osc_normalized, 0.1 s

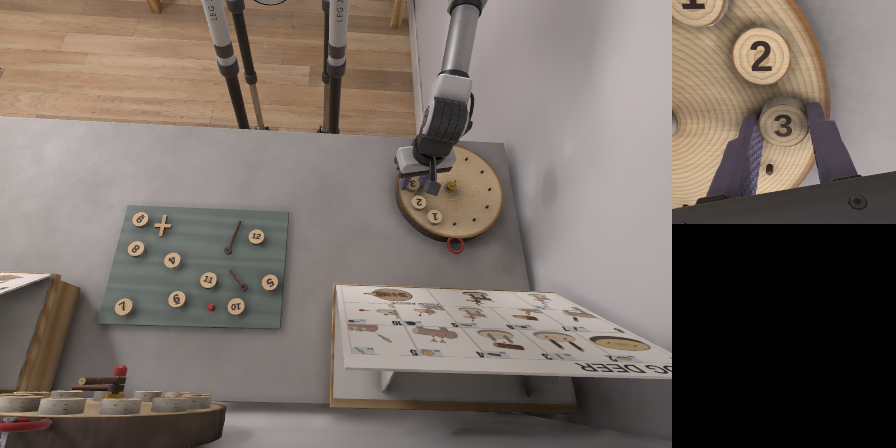R 571 304 825, 0 -1 -100, 14 -99 1, 33. Base. Camera 970 70 1558, -38 7 -92, 5 100 5

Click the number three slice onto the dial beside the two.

[0.001, 0.001, -0.011, 0.000, 0.000, 0.000, 0.61, 0.000, 0.000, 0.000]
